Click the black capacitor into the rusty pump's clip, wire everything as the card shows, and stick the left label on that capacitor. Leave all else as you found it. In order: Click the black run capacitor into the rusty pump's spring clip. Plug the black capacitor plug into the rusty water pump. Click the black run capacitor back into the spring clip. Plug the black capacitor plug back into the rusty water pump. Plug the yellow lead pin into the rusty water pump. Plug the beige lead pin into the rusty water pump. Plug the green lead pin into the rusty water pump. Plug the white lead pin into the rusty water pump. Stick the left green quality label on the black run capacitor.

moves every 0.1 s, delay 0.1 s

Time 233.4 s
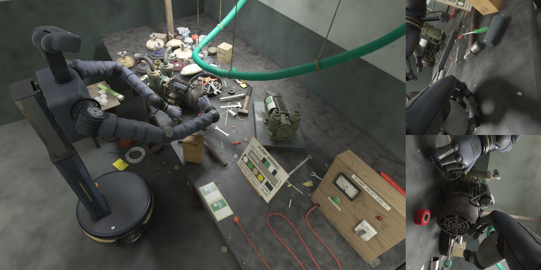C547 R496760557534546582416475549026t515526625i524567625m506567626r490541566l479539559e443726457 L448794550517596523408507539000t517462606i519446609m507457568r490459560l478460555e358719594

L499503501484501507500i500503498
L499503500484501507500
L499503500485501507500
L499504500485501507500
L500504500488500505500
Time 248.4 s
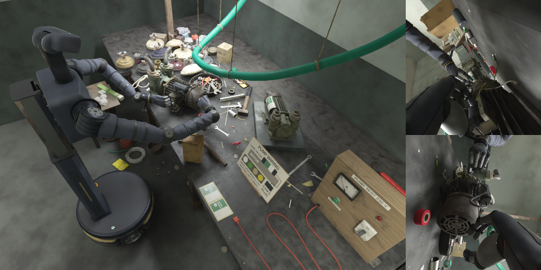C547 R496760556534546582416475549026t515526625i524567625m506567626r490541566l479539559e443726457 L440768575581511557442500582000t516462606i519448609m506455563r489457556l478458551e327723605

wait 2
L499504501t504485492i504515489
L499505501t504485491
L499506501i504516488
L500507501t504485491
L499507501
L499508501
hold
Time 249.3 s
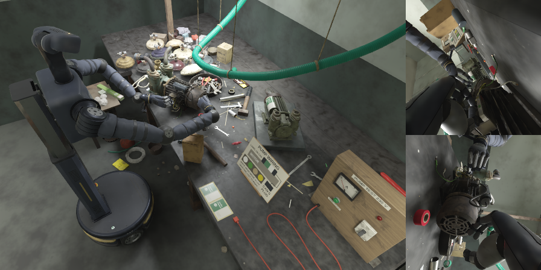C547 R496760556535546582416475549026t515526625i524567625m506567626r490541566l479539559e443726457 L440769575581511557442500582000t516461606i519448608m506455563r489457556l478458551e327724605

L499507501
hold
hold
hold
hold
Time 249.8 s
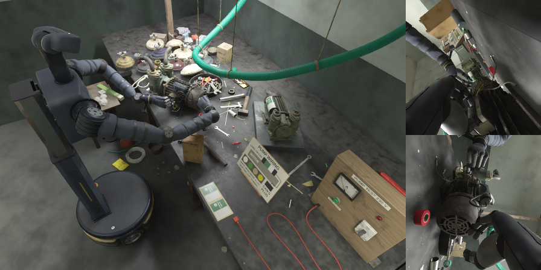C547 R496760556535546582416475549026t515526625i524567625m506567626r490541566l479539559e443726457 L440770575581511557442500582000t516461606i519449608m506455563r489457556l478458551e327724605

hold
L500505501t503486492i503513490m500500501r500501500
L500504501t502494496i501505495m500502503r500500503l501501503e502497501
L499503501t502502500i500495499m500500506r501504506l501503505
L500502500t502506501i499491500m500501506r500502505l500502504
L500500499t502507501i499491500m500500505r500501503
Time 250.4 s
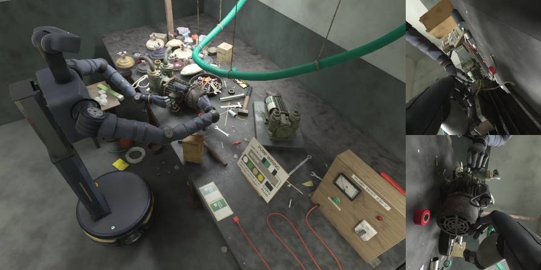C547 R496760557534546582416475549026t515526625i524567625m506567626r490541566l479539559e443726457 L440770576581511558442500581000t517461605i519446607m506456567r490459561l479460555e327723605

L498499497t501507501i499492500m500500502r500500502l500500502
L487499490500500501500i499495500m500500502r500500502
L475501482498499503500t500500501i500498500m500500502r500500502
L468503476495498507500t499499500i500501500m500500502r500500502l500500502e488498503
L469505474492497511500t499498500i500503500m500500502r500500502e493496503
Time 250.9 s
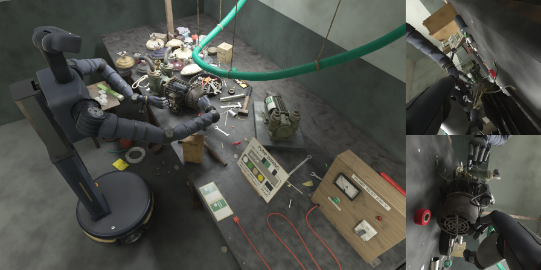C547 R496760557534546582416475549026t515526625i524567625m506567626r490541566l479539559e443726457 L432770570580516558441500581006t518468607i518437607m506457572r490460564l478461557e323723606

L480507477490496513500m500500502r500500502e502497501
L492509480489496513500l501500501e512498499
L503510482489496513500
L509511483489496514500
L511511483488497514500
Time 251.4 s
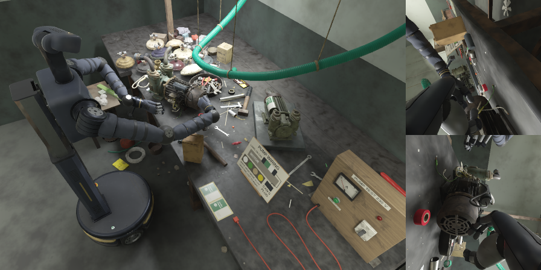C547 R496760557534546582416475549026t515526625i524567625m506567626r490541566l479539559e443726457 L426776559568546557436500577003t517466606i518439608m507457574r490460566l479461559e330722605

L511511484488497513500
L511511487488497513500
L512511489488497513500
L513510493487498512500
L512510497486499511500
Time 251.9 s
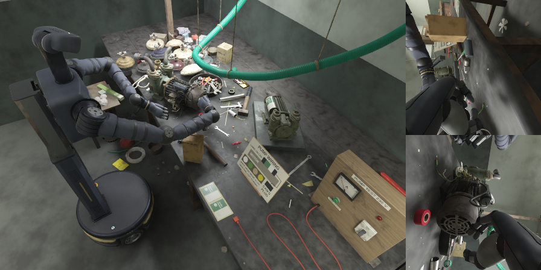C547 R496760557535546582416475549026t515526625i524567625m506567626r490541566l479539559e443726457 L431783551550572547431501573003t517466606i518439608m507457574r490460566l479461559e343719603

L512510499486499510500e516485499
L513510499486499510500
L515510503488499509500
L517511508491500507500
L516509512495500504500
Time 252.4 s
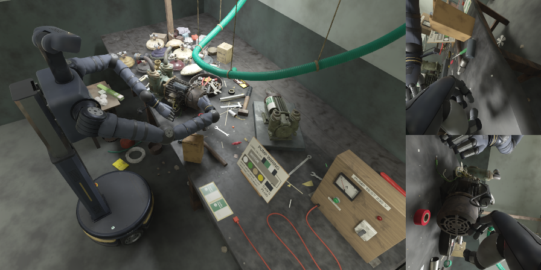C547 R496760557534546582416475549026t515526625i524567625m506567626r490541566l479539559e443726457 L439790551535589528429505571003t517466606i518439608m507457574r490460566l479461559e352711601

L514506513
L508503508
L502501503
hold
hold
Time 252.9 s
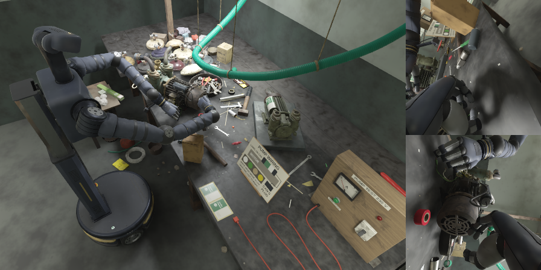C547 R496760557534546582416475549026t515526625i524567625m506567626r490541566l479539559e443726457 L443792555533591526429506571003t517466606i518439608m507457574r490460566l479461560e355709600

hold
hold
L505502505499500500500
L510503510
L510504510
L507505507
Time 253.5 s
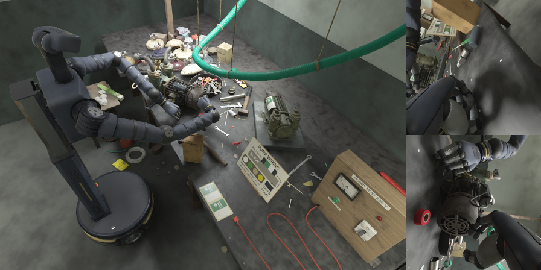C547 R496760557534546582416475549026t515526625i524567625m506567626r490541566l479539559e443726457 L446793557533591525429506570003t517466606i518439608m507457574r490460566l479461560e357708599

hold
L501501501
hold
Lt500501501
hold
L500502501t500502501
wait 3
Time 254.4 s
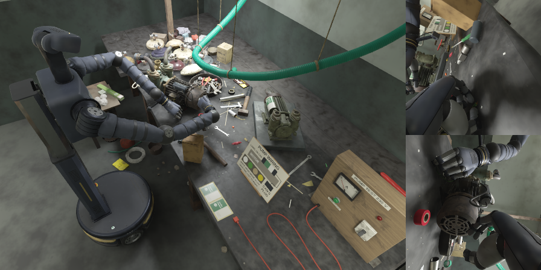C547 R496760557534546582416475549026t515526625i524567625m506567626r490541566l479539559e443726457 L447794559533591525429506571003t518466606i518439608m507457574r490460566l479461560e358707598

Lt501502502
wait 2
Lt500497501i501505500
Lt500496501
Li501505500
Li500505500
L500502500
Lt500498500i500504500
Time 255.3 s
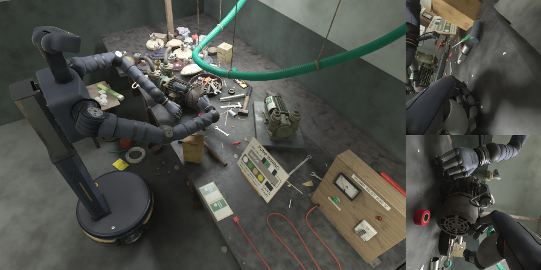C547 R496760557534546582416475549026t515526625i524567625m506567626r490541566l479539559e443726457 L447794559533591525429506571000t517463606i519446608m507457574r490460566l479461560e358707598

L500502500t500502500i500501500
Lt501499498i501503498m500500499r500500499l500500499
Lt501498498m500500497r500500497l500500497
Lt501496498i501504498
Lm500500497r500500497
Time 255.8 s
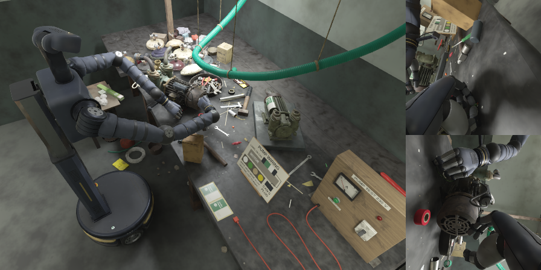C547 R496760557534546582416475549026t515526625i524567625m506567626r490541566l479539559e443726457 L448794559533591525429506571000t518463606i519447607m507457571r490460563l479461557e358707598

Lm500500497r500500497l501499498
Lt500496498m500500497l501499498
Lm500500497r500500497l501499498
Lm500500497l500500498
Lm500500497r500499497l500500498
hold
L495500498499497500500m500499497r500499498l500499498
L488497494499493500500
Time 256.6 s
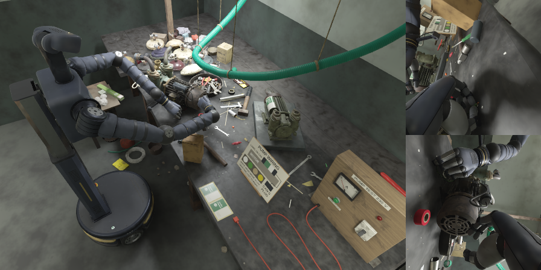C547 R496760557534546582416475549026t515526625i524567625m506567626r490541566l479539559e443726457 L448794559533591525429506570000t518463606i519447607m507456565r490459558l479460553e357708599

L483496492500490500500i500505498r500499498
L483497493500488500500t500497499i500503499
L487501495500489499500t500498499m500500502r500499501l500500501
L492505496500493499500t501497499
L495506497500496500500t501498499m500500503
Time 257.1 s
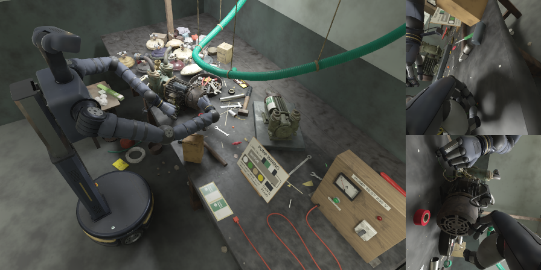C547 R496760557534546582416475549026t515526625i524567625m506567626r490541566l479539559e443726457 L440793555528591530417507556000t517463606i519447608m507456564r490458557l478459552e348720600

Lr500501502l501501502
Lm500500502
hold
Li501504498
L498504499m500500499r499499499l500499499
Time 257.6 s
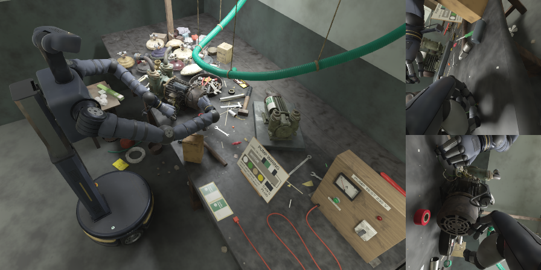C547 R496760557534546582416475549026t515526625i524567625m506567626r490541566l479539559e443726457 L439794555527591530416508553000t517463606i519447608m507456567r490459560l479460554e347720599

hold
Li501503498
Lt501499500i500503498
L498503499497501503500m500500501r500501501l500501501
L498503499491502507500
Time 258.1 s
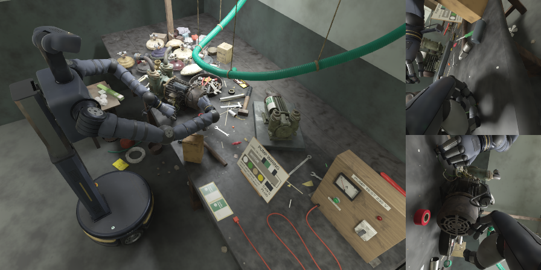C547 R496760557534546582416475549026t515526625i524567625m506567626r490541566l479539559e443726457 L439794555527592530416508554000t517463606i519447608m507456566r490458559l478459553e348719600

L499504499487502509500m500500502
L499503500485502510500i501502499r500500501l501500501
L499503499484502510500t501499500
L501504504490505508500
L502504507491504507500i500502500m500500501r500500501
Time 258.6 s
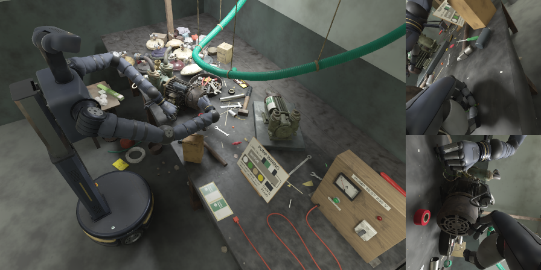C547 R496760557535546582416476549026t515526625i524567625m506567626r490541566l479539559e443726457 L438795554512599505417507555000t517463605i520447607m507456568r490459560l479460555e358702600

L500504502484498511500
L499503499482497511500t500499500
hold
L499503499497500502500
hold
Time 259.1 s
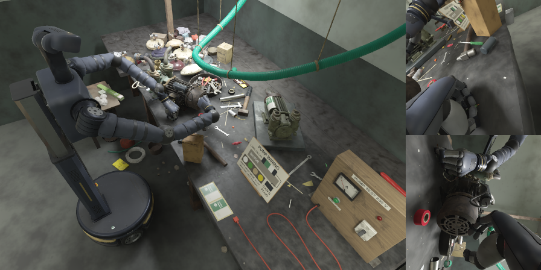C547 R496760557534546582416476549026t515526625i524567625m506567626r490541566l479539559e443726457 L438795554499599486416507554000t517463605i519447608m507456569r490459561l479460555e356709599

hold
Lt501497499i500503498
Lt502494498i501506497m500500499r500500499l500500499
Lt501493497i501507496m500500497r500499497l500499498
hold
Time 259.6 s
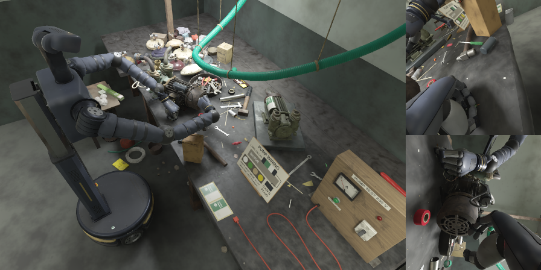C547 R496760557534546582416476549026t515526625i524567625m506567626r490541566l479539559e443726457 L438795554499599486416507554000t517463605i519447607m507456568r490459560l479460555e356709599

L500503500t502493497m500500497r500499497l500499498
Lm500500497l500499498
hold
hold
Lm500499499r500499499l500500499
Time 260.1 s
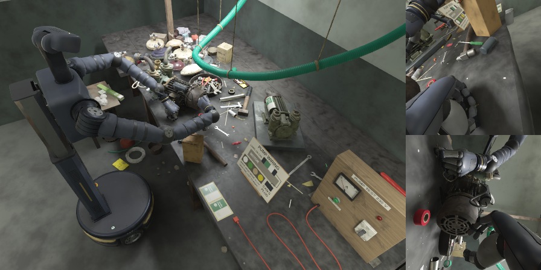C547 R496760557535546582416475549026t515526625i524567625m506567626r490541566l479539559e443726457 L438795554499599486416507554000t517462605i519447607m507456563r490458557l478458552e355709599

L500502500500500499500t502492497i502508496
L498494501503500498500t502489495i502511493
L495485501506500497500t502488494
L496484502508500496500i500511493
L496489501509500495500t502489494i500510493e509469500
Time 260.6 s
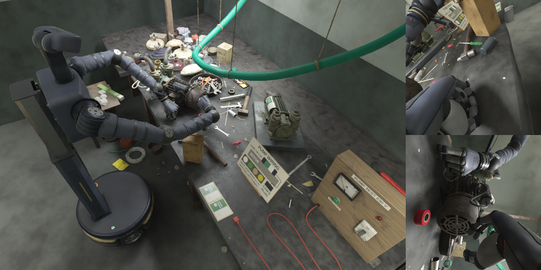C547 R496760557534546582416475549026t515526625i524567625m506567626r490541566l479539559e443726457 L437791554502600492416506555000t517462606i520448608m507455563r490457556l478458551e357699601

L496492500509501495500t502492497i501507496r500500499e503480501
L495493500509501495500t502494498i501506497e495497504
L496492501512501494500e483514509
L496490502514501492500
L495489503516501491500i501506496
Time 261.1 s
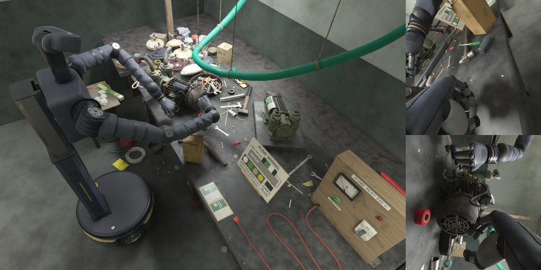C547 R496760557534546582416475549026t515526625i524567625m506567626r490541566l479539559e443726457 L435787555513598512418503557000t516462606i519448609m507455563r490457556l478458551e353700604

L496488503517501491500
L496489503516501490500
L495489504515503490500
L494489507514505489500t501494496i501507495
L494489509513507488500t501494497i501506496
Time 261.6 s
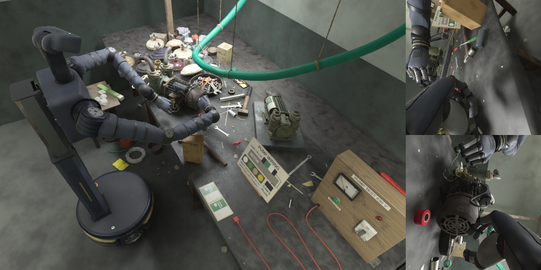C547 R496760557534546582416475549026t515526625i524567625m506567626r490541566l479539559e443726457 L433780558531587539421501561000t517462606i520448609m507455563r490457556l478458551e345706606

L494489510512508488500i501507495
L494490511512509488500i500506496
L494490511512509488500e479503506
L494490511511508488500e479504505
L495490511511508488500e478505505
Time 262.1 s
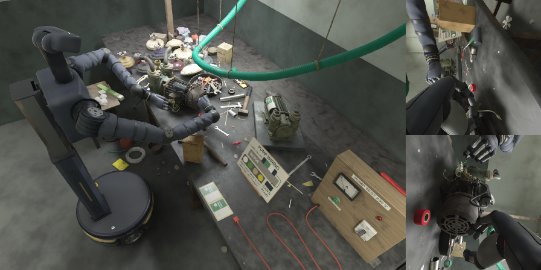C547 R496760557534546582416475549026t515526625i524567625m506567626r490541566l479539559e443726457 L431773565556567550431503573000t516462606i519447609m507455563r490457556l478458551e333708610

L495490511511508488500
L495491511511508489500
L497493510510507490500
L500495508508505491500
L502498507506503492500
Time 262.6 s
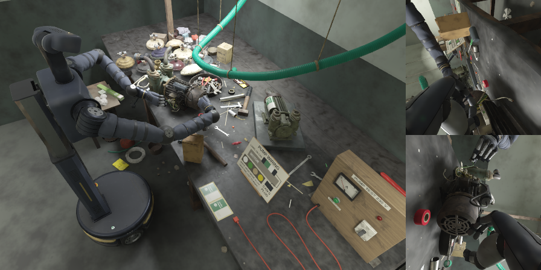C547 R496760557534546582416475549026t515526625i524567625m506567626r490541566l479539559e443726457 L429768570574543551443501582000t516462606i519447609m507455563r490457556l478458551e323712611

L505500506505503492500
L507501506505503492500
L508502506505502493500
L508502506504502493500t502493497i502508495
L508502506504502492500t502492496i502509494
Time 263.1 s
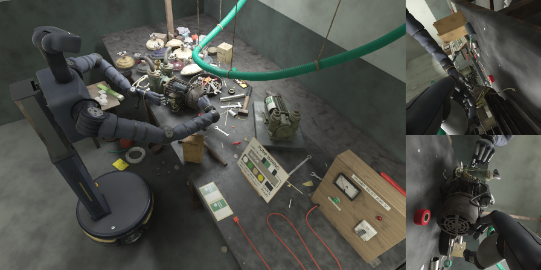C547 R496760557534546582416475549026t515526625i524567625m506567626r490541566l479539559e443726457 L433767574582527551447500585000t516462606i519447609m507455563r490457556l478458551e320719609

L508502506505502492500t502491495i502510493e500511494
L508502506504501493500t502490494i501511492
L507502505504501494500t502488493i502512491
Li503513491
hold
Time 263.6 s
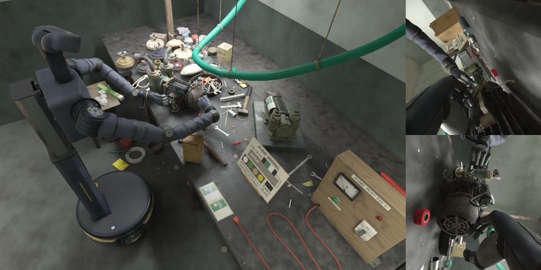C547 R496760557534546582416475549026t515526625i524567625m506567626r490541566l479539559e443726457 L437768577586513550450500586000t516462606i519448609m507455563r490457556l478458551e320724606

hold
hold
L501500500
L502500500
hold
hold
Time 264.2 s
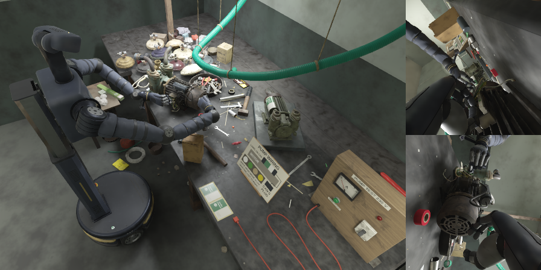C547 R496760557534546582416475549026t515526625i524567625m506567626r490541566l479539559e443726457 L437768577586513550450500586000t516462606i519448609m507455563r490457556l478458551e320724606

hold
L501501501
L500502501
L500503501
hold
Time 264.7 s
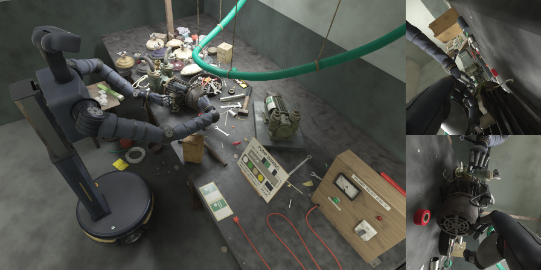C547 R496760557534546582416475549026t515526625i524567625m506567626r490541566l479539559e443726457 L437768577586512550450500586000t516462606i519448609m507455563r490457556l478458551e320724606

L500503500
hold
hold
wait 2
L500503501t503485491i503515489
L500504501t503484491
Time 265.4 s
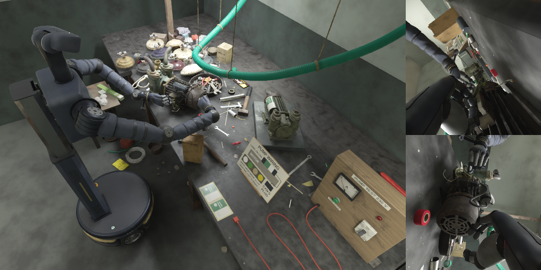C547 R496760557535546582416475549026t515526625i524567625m506567626r490541566l479539559e443726457 L437768577586512550450500586000t516462606i519448609m507455563r490457556l478458551e320724606

L499505501
L499505500i503515489
L499505500t503484490
L499506500
L500506500
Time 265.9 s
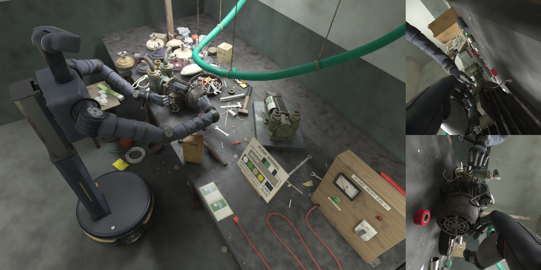C547 R496760556535546582416475549026t515526625i524567625m506567626r490541566l479539559e443726457 L437769577586512550449500586000t516461606i519448609m507455563r490457556l478458551e320725605

L500507500
hold
L499506500
hold
hold
hold
